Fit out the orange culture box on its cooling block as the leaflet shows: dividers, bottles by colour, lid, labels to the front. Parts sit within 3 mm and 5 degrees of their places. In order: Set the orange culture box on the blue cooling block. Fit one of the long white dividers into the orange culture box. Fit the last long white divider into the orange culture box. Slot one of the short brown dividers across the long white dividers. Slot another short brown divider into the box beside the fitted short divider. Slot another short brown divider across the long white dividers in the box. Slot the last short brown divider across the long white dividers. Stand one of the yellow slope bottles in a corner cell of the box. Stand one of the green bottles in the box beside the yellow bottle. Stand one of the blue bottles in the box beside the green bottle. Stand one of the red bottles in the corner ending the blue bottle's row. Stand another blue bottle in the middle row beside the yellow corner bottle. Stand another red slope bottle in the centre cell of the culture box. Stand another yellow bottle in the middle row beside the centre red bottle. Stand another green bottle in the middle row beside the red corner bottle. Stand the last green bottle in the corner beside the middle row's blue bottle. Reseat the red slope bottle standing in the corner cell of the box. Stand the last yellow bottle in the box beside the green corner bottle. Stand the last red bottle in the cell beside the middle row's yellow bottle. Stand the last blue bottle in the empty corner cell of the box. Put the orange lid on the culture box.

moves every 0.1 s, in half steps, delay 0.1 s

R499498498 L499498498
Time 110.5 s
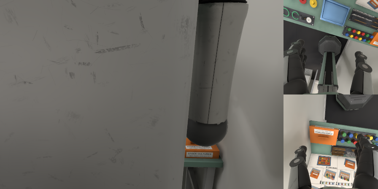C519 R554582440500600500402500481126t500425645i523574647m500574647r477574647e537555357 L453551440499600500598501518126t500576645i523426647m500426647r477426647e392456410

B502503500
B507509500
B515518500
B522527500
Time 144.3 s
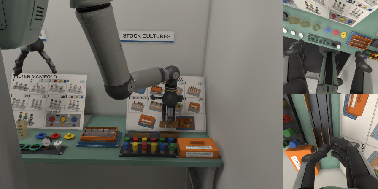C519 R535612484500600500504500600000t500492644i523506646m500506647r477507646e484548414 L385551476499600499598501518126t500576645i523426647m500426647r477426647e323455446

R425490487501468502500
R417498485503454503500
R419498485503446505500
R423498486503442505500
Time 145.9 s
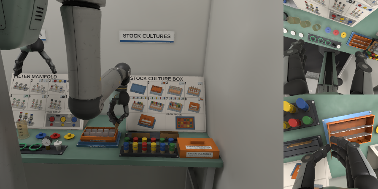C519 R471609473489599492401489509000t500492644i523506646m500506647r477507646e462555389 L385551476499600499598501518126t500576645i523426647m500426647r477426647e323456446

R474510495
R490508497
hold
hold
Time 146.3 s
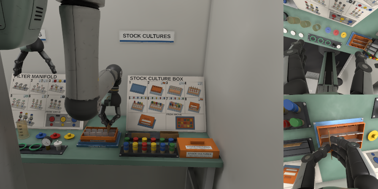C519 R464610472488599491401489504000t500492644i523506646m500506647r477507646e460555388 L385551476499600499598501518126t500576645i523426647m500426647r477426647e323456446

hold
R501506498498500501500
R500514500496502501500
R499512502
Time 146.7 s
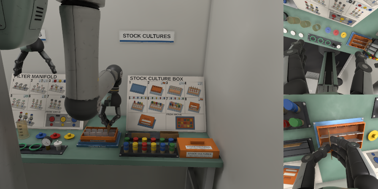C519 R464611472488599490401488504000t500492644i523506646m500506647r477507646e460555388 L385551476499600500598501518126t500576645i523426647m500426647r477426647e323456446

R499508502502500499500
R499508498509500498500
R498510491513500499500
R499516489515500500500
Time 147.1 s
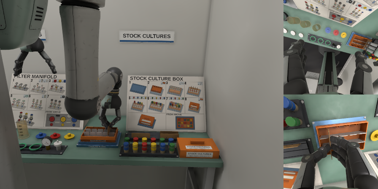C519 R464614473488599491401489505000t500492644i523506646m500506647r477507646e460555388 L385552477499600499598501518126t500576645i523426647m500426647r477426647e323456446

R499522489513500499500
R500526494508500500500
R501526496
R501514498
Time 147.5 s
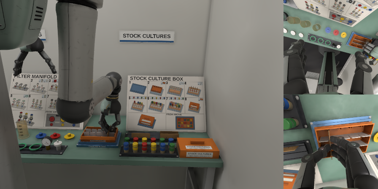C519 R464619471488599500401488504000t500492644i523506646m500506647r477507646e456554383 L385551476499600500598501518126t500576645i523426647m500426647r477426647e323456446

hold
R499498498
hold
hold
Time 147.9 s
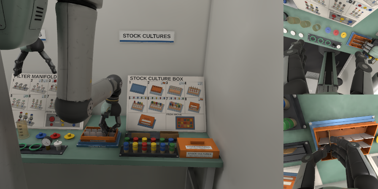C519 R464621471488599500401488504000t500492644i523506646m500506647r477507646e456554382 L385551476499600499598501518126t500576645i523426647m500426647r477426647e323456446

R500498500500498500500t500507497i500497499m500495498r500496498
Rt500502499i500499499m500498499r500499499
R501498498500498500500t500499500i500501500m500501500r500501500
hold
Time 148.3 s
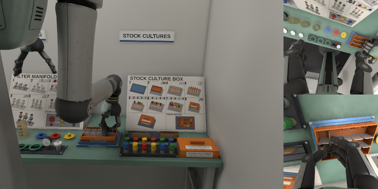C519 R464621472488599500401488503000t500491644i523506646m500506647r477507646e456554383 L385551476499600499598501518126t500576645i523426647m500426647r477426647e323456446

Rt500499500i500501500m500501500r500501500
Ri500501500m500501500r500501500
R499486498t500497500i500503500m500503500r500503500
R502472499i500502500r500503500
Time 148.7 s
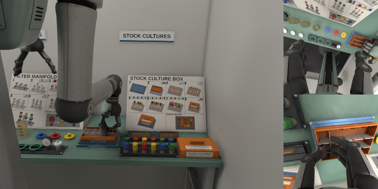C519 R464621472488599500401488502001t500490645i523508646m500508647r477508646e456554383 L385551476499600499598501518126t500576645i523426647m500426647r477426647e323456446

R515468500t500498500i500502500
R533472501501506498500i500502500m500502500
R559482504501520498500t500499500
R577494505499534498500r500501500
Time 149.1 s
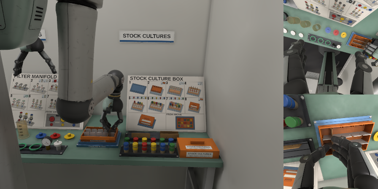C519 R467615472489599500401489504005t500488645i523510646m500511647r477511646e457554383 L385551476499600499598501518126t500576645i523426647m500426647r477426647e323456446

R582498505499548498500
R580498504499558496500
R576498503499560496500
R576498503497560495500
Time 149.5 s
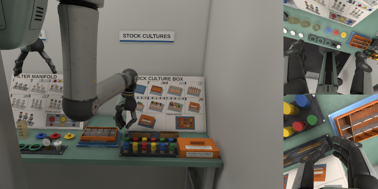C519 R484614473491600503408490537007t500487645i523511646m500511647r477512646e459555387 L385551476499600499598501518126t500576645i523426647m500426647r477426647e323456446

R574498504497558495500
R574498504497558495500
R576500505497560495500
R576498505497560495500
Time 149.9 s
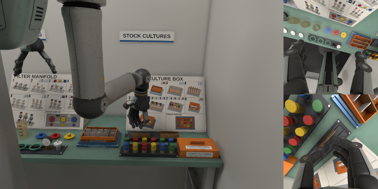C519 R501614475495600503433494574007t500487645i523511646m500511647r477512646e466555392 L385551476499600500598501518126t500576645i523426647m500426647r477426647e323456446

R574498504497558497500
R576498505496558499500
R577496505496558499500
R582498505497554497500
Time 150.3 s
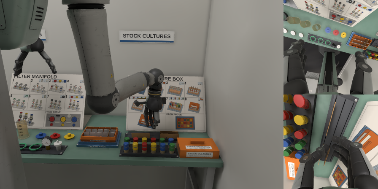C519 R518615476498600502472498596007t500487645i523511646m500511647r477512646e473554399 L385551476499600500598501518126t500576645i523426647m500426647r477426647e323456446

R572502504499538498500e538484550
R558508502498522499500e526484547
R535522502
R513534499
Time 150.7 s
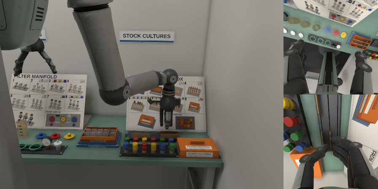C519 R534616478499600500501500600007t500487645i523511646m500511647r477512646e481551409 L385551476499600499598501518126t500576645i523426647m500426647r477426647e323456446

R501534498
R499526498501500498500
R499512498
hold
